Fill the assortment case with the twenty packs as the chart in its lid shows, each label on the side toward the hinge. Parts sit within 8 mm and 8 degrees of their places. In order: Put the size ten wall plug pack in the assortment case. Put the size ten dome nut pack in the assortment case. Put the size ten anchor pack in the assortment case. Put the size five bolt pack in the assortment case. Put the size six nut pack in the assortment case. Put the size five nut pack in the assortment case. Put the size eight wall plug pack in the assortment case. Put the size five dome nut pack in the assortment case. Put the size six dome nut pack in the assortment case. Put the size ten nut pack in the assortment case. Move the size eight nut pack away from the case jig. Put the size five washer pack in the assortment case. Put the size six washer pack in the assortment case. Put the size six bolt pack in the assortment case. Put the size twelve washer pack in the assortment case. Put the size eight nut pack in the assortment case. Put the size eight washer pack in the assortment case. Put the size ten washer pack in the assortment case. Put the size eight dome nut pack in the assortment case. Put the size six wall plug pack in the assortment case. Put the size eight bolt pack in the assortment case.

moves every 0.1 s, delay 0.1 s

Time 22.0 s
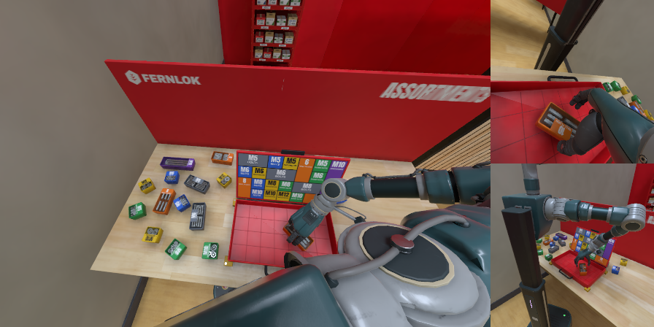C555 R553660285501600501423501436074t515502624i524591626m506591626r490540566l479539559e618554277 E480555

hold
R499500499
hold
R499502500t500504500i500498500m500497500
R499511500500501500500t500510500i500493500m500491500
R500519499t500512500i500490500m500488500
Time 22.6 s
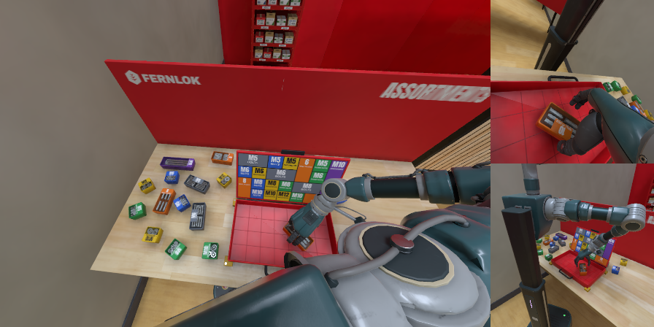C555 R553660285501600501423501436073t515503624i524591626m506591626r490540566l478539560e618554277 E480555

R500518500t500512500i500490500m500488500
R499511499500500499500t500511500i500489500m500488500
Rt500498500i500488500m500500499
R499501499t500504500i500500499m500498499
Rt501513498i499499499m500496498r500500497l501501498
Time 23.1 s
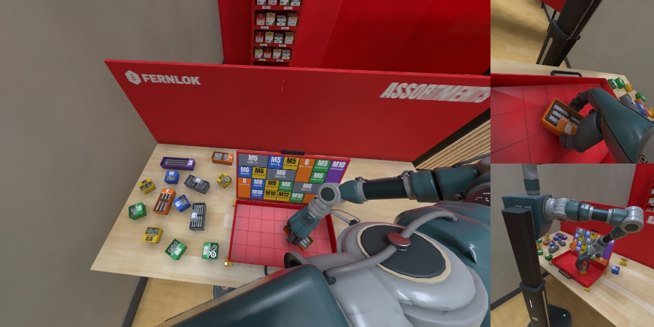C555 R553667285502600500422501437050t515512625i524577626m506578626r490540566l478539560e616558281 E480555

Rt502522497i499496499m500491498
Rt502519497i499494499r500500497l501500497
Rt501520497i499490499m500488498r500500497l500500498
R499500499t501519497r500500497l500500498
R499497499r500500497l500500498
